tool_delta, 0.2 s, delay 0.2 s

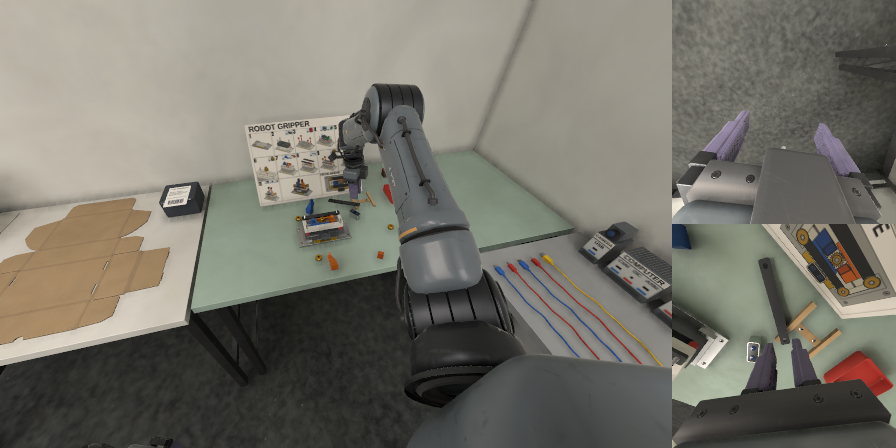R 74 577 768, 10 99 1, 38 -5 92, 24. L -321 672 1, 0 100 0, 10 0 99, 94. Base. Head -84 44. Camera 1446, 0 69 72, 100 0 0

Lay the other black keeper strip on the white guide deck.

R497507515500500487500 L500500500
